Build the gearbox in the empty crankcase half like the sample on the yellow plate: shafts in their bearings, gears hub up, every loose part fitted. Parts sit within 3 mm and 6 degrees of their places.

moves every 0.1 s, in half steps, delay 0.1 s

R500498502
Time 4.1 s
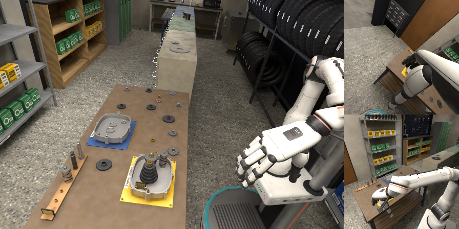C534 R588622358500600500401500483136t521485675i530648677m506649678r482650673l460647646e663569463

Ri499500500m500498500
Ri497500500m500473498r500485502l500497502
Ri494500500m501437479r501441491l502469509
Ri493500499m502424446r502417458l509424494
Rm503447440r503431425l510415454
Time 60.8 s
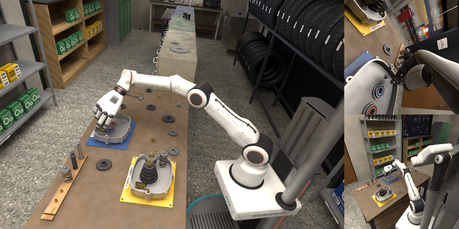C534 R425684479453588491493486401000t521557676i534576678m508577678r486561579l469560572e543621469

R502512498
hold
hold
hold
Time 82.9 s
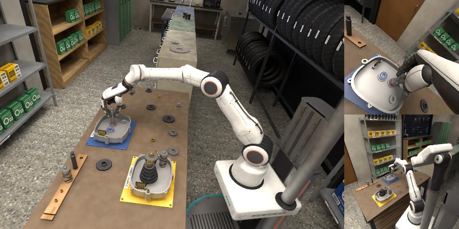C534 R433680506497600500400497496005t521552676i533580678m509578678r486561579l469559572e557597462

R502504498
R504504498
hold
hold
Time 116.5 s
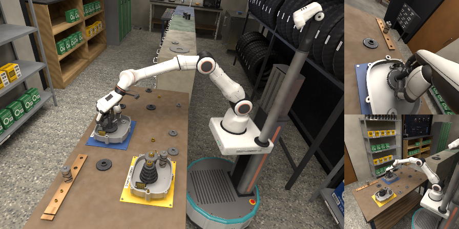C534 R429689493496600497422495438016t525539656i525589658m509564589r485561580l468560573e555598526

R502430500t499499499i499506499m500498513r500497509l501497508
R506422504m500500509r500500506l501500505
R520424518m500500507r500499504l501500503
R538430534m500501503r500500503l501500502
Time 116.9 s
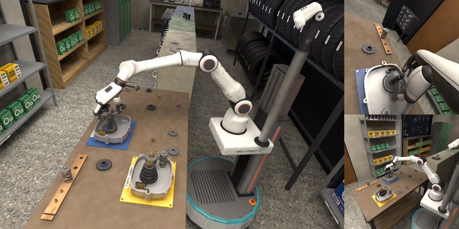C534 R430674493496600497422495438021t524536655i524597656m509561603r486558588l469557580e559593527

R558456552r500500503l500500502
R572482568r500500503l500500502
R580502576r500500503l501500502
R580510574r500499502
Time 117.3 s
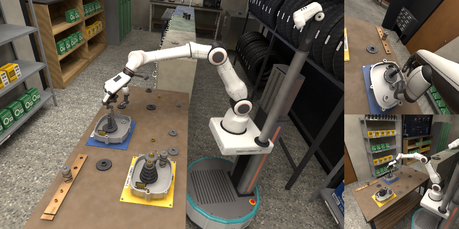C534 R443666506495600497422494438021t524537655i524597656m509562605r486558592l469557582e573582531

R578518574l501499501
R580520574l500499501
R578522572
R578522572
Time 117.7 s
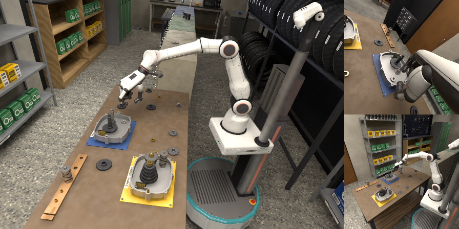C534 R460670521495600497422494438022t524537655i524597656m509562605r486557594l470555584e586575535

R578526574
R578526572
R578528572
R578526572
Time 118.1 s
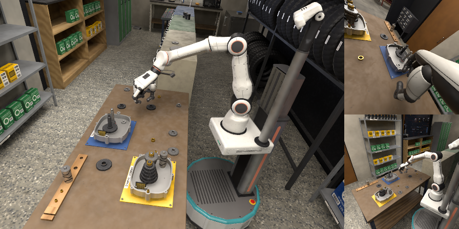C534 R477675537495600497422494438022t524537655i524597656m509562605r486557594l469555584e597572538

R578526572
R576528572
R576530570
R576528570
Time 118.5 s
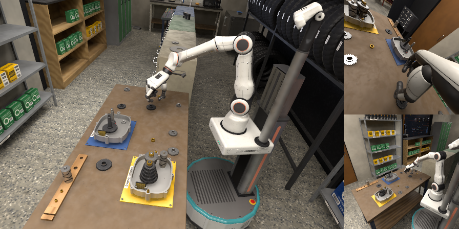C534 R494681553494600497422494438022t524537655i524597656m509562605r486557594l469555584e604570539

R576528572
R576528572
R576530572
R576528570
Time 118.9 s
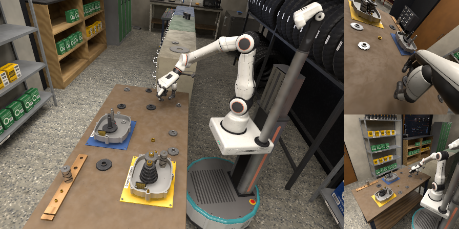C534 R511686568494600497422494438022t524537655i524597656m509562605r486557594l469555584e607570541

R576528572
R574526570
R568522564
R558516554500500496500
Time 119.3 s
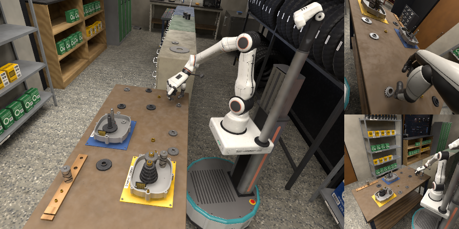C534 R527692584494600497422494438022t524537655i524597656m509562605r486557594l469555584e608571545

R532508530
R512504510
hold
hold
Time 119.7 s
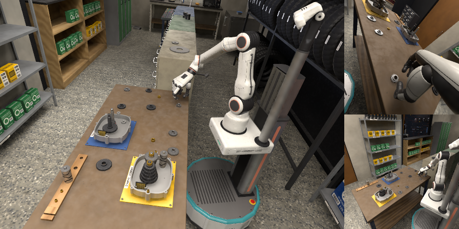C534 R533694589496600497422495438022t524537655i524597656m509562605r486557594l469555584e608571547

hold
hold
hold
R498500498
hold
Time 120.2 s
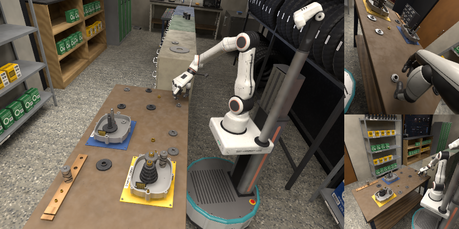C534 R533694589496600497422495438022t524537655i524597656m509562605r486557594l469555584e608571547

R500500498
hold
hold
R492514490t500502500i500498500
R486530484
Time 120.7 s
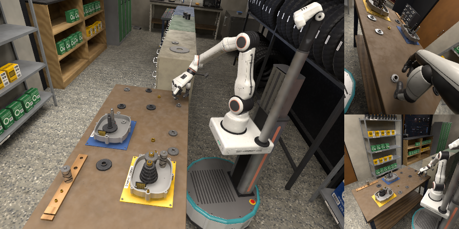C534 R532695588496600497422495438021t524537655i524596656m509562605r486557594l469555584e608571547

R488540486
R496538494t500502499i500498499
R500530498t500501500i500499500
R500522498i500498500
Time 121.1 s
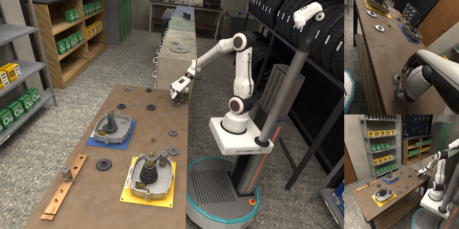C534 R530703587497600497422496438017t524540654i524594656m509562605r486557594l469555584e604573551

Rt500499501i500500501
R502502500t500499500
Ri500501500
hold
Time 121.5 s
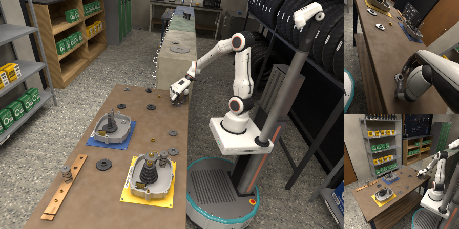C534 R531705587496600497422495438018t524539655i524594657m509562605r486557594l469555584e604573552

Rt500503500i500497500
Rt500505500i500495500
R502498500t500505500
Ri501495500
Ri501495500
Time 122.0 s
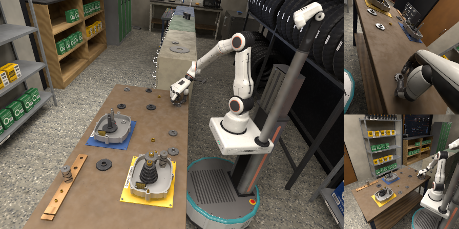C534 R531705587496600497422495438011t524543655i525590657m509562605r486557594l469555584e604573552

Rt500502500i501495500
Rt500502500i500495500
Rt500503500i499500500
Rt500501499i500497498
Rt501502499i501496498m500500498r500500498l501500498
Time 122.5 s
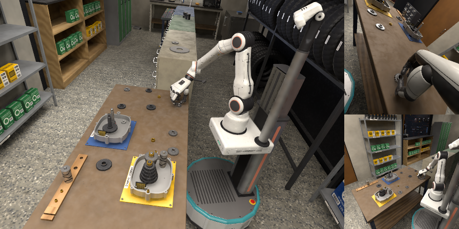C534 R531704587496600497422495438007t524545655i525585656m509562605r486557594l469555584e604573552

Rt501503498i501495498m500500496r500501496l501501497
Rm500500496l501501497
Rt500505498i501495498m500500496r500501496l500501497
Rt500506498i501494498m500500497
Rm500500497r500501497l500500498
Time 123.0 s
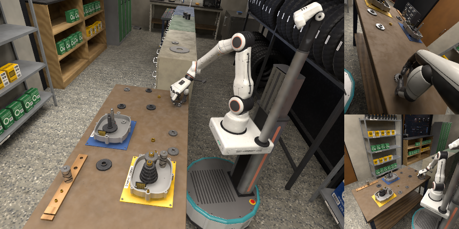C534 R531704587496600497422495438007t525545654i526585656m509562600r486558589l470557580e604573552

R500498498
R496490496t500508497i501493497m500500498r500501497l501501498
R490478490t500509497i501492497m500500498
R480468482t501510497i502491496m500500497r500501497l500501498
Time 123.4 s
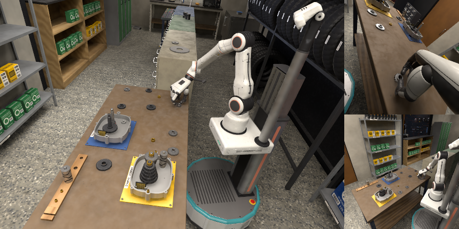C534 R530703586496600497422495438007t524545655i525584657m509562597r486559586l470557578e604572550

R468464472t501508497m500500496r500501497l500501497
R454462460t502510496i502490495m500500496r500501496l500501497
R444462454t501511495i501489494m500501496l500501497
R436462446t501512495i501488494r499501497
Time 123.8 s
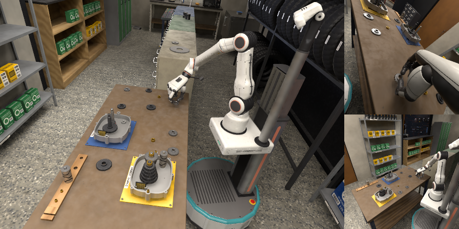C534 R521695579497600497422496438007t524545655i526585657m509562592r486560582l469559574e605571545

R430458440
R426458436t501513494i502487493
R422460434i503486493
R420462434t502514494
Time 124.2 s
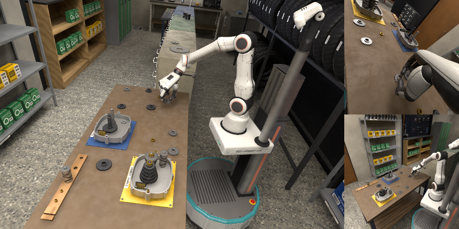C534 R505687566498600498422497438007t524545655i525585657m509563590r485560580l469559573e603571542

R420462434m500501499
R420464434
R422466436
R420466434
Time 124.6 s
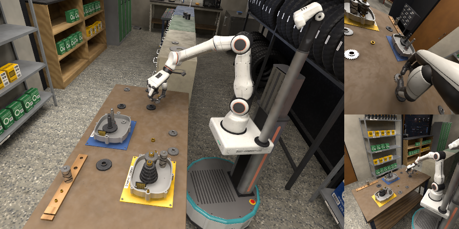C534 R487679551498600498422497438008t524545655i526584658m509564589r485560580l469559573e597572540

R420466434
R420468434
R420468432
R418470432
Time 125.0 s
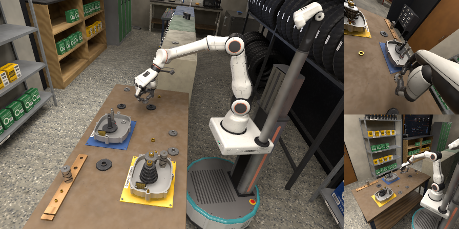C534 R469672537498600497422497438008t524545655i526584658m509564589r485560580l469559573e587575538

R418470434500500504500
R418472434
R418474434
R416476432
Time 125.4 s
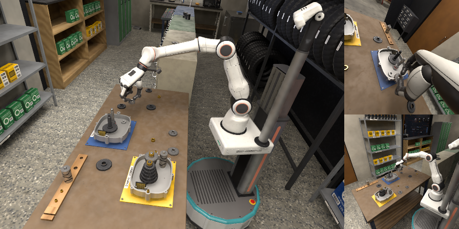C534 R450666522498600498422497438008t525545655i526584658m509564589r485560580l469559573e574582535

R420482434
R428492440
R442504454
R468504476
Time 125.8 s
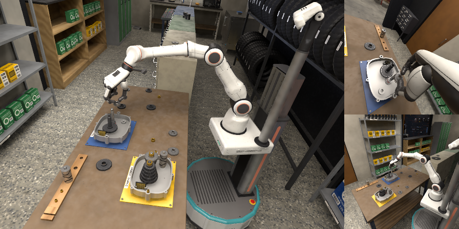C534 R433664508498600498422497437008t525545655i526584658m509564589r485560580l469559573e560592531

R490500494
hold
hold
hold
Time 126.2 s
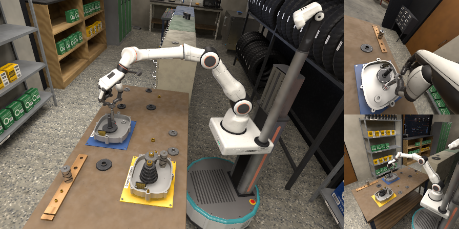C534 R431664506497600497422496438008t525545655i526584658m509564589r485560580l469559573e559593531

hold
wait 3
R502496502
hold
hold
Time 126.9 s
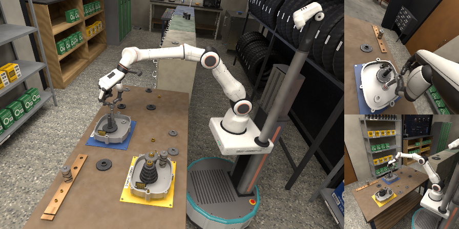C534 R430664506496600497422495438008t525545655i526584658m509564589r485560580l469559573e559593531

hold
R502508500
R502516500
R502518500
R502516500
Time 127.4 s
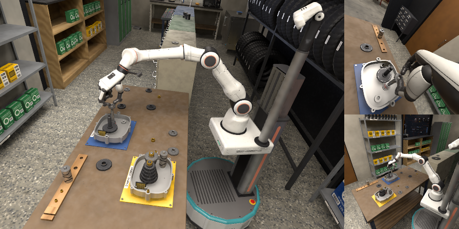C534 R430667506496600497422495438008t525545655i526584658m509564589r485560580l469559573e559593531

R502520500
R502528500
R502540500
R502548500
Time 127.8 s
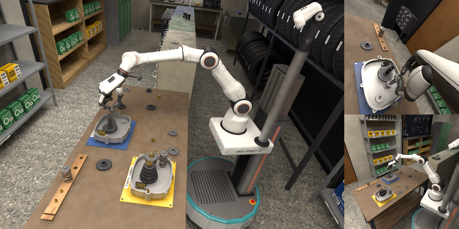C534 R430673506496600497422495438008t525545655i526584658m509564589r485560580l469559573e558594531

R502548500498500500500
R502546502
R502540502
R502532500
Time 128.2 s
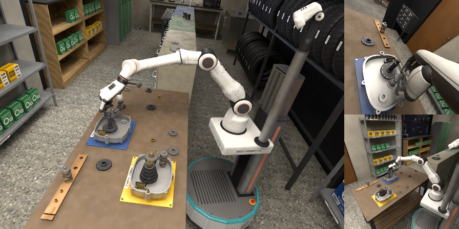C534 R430684506497600497422495438008t525545655i526584658m509564589r485560580l469559573e556596531

R502524500
R502518500
R502508500
hold
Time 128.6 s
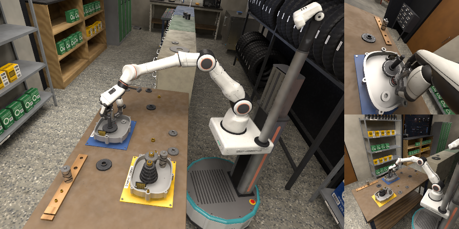C534 R430689506497600496422495438008t525545655i526584657m509564589r485560580l469559573e555597531

hold
Rt501507497i501493496
Rt499500500i500499500
R502498500t500499500i500501500
R502494500t500498500i500502500
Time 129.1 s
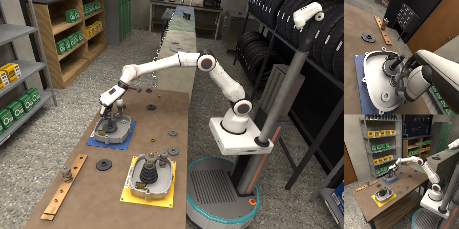C534 R430689506497600496422495438008t524545655i526584657m509564589r485560580l469559573e555597531

R502486500t500497500i500503500
R502474502t500497500i500504500
R502458502t500492500i499509499m500498506r500499502l501498503
R502446500t499493500i498509499m500499508r500497509l500498504
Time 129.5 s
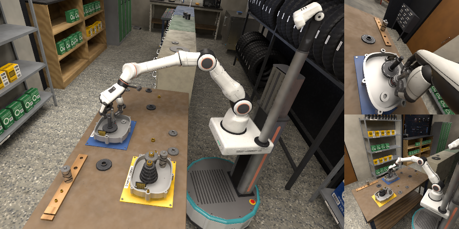C534 R430684506497600496422495438015t524540655i526590657m509564591r485560581l469559574e556596531

R502432498t499496500m500500508l501498508
R504424492m499500508r500499504l501498506
R508430466m499499507r500500503l500500504
R512446436m500499506r500500503l501500502
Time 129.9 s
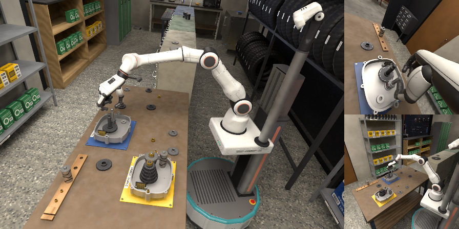C534 R431669503496600496422495438022t523536655i524596656m509562602r486557589l469556581e559593530

R513476410502500500500m500500503l501500503
R515502400r500500503
R515522398m500500501r500500503
R515530402
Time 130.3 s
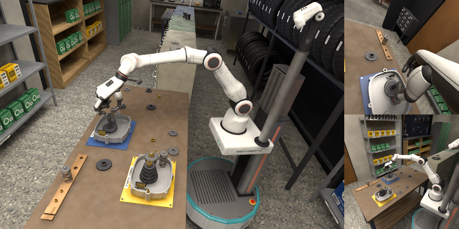C534 R433668482497600497422496438022t524536655i524597656m509562605r486557593l470556584e561592522

R515538402
R513542404
R513546408
R513548410
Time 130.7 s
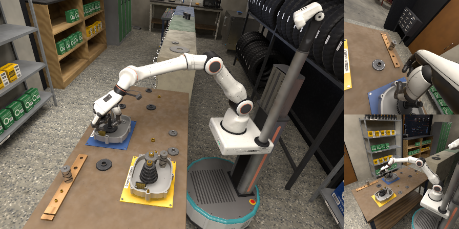C534 R436678460497600498422496438022t524536655i524597656m509562605r486557594l470556584e560595513

R516552412
R514556416
R512556428
R508548446
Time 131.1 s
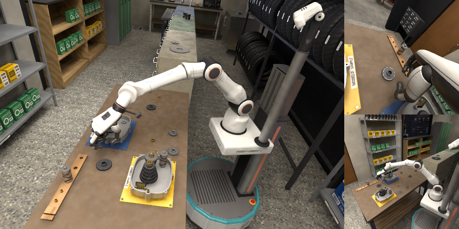C534 R439690442497600498422496438022t524536655i524597656m509562605r486557594l470556584e557600505

R504526474
R502508494
hold
hold
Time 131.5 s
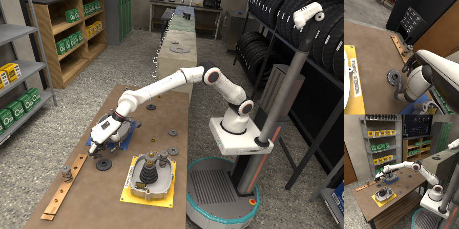C534 R439694438497600497422496438022t524536655i524597656m509562605r486557594l470556584e556602503

hold
hold
R500496504
hold
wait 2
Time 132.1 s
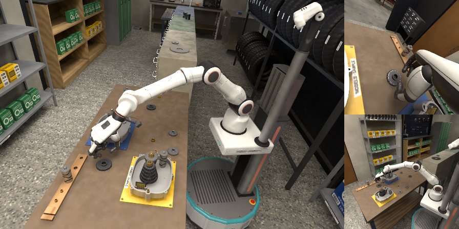C534 R439694438496600497422495438022t524536655i524597656m509562605r486557594l470556584e556602503

R494508494
R486518484
R486528484
R490530490
R496528496
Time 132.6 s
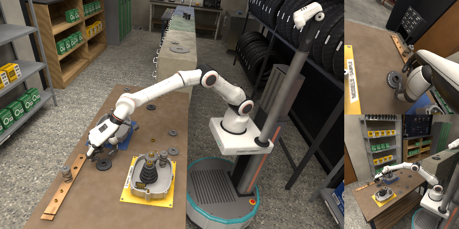C534 R436699435497600497422496438022t524536655i524597656m509562605r486557594l470556584e553608501

R502524500
R502518502
R502514502
hold
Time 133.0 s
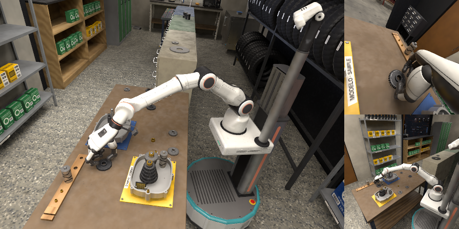C534 R436704435497600497422496438022t524536655i524597656m509562605r486557594l470556584e552609500

R502500502
hold
hold
Rt501505499i501495500
hold
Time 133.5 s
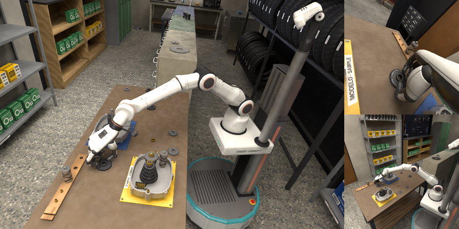C534 R436705435496600497422495438021t524536655i524596656m509562605r486557594l470556584e552609500

Ri501495500
Rt500502500i500495500
Ri500495500
Rt500502500i500495500
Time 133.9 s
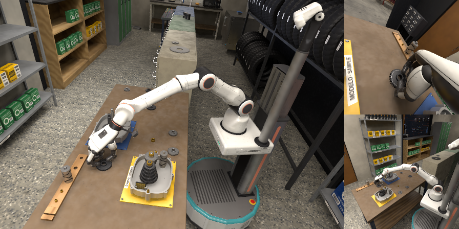C534 R436705435496600497422495438013t524542654i525590657m509562605r486557594l470556584e552609500

Rt500503500i501495500
Rt500504500i501495500
Rt500499500i500499499
Rt500503498i500496498m500500498r500500498l500500499
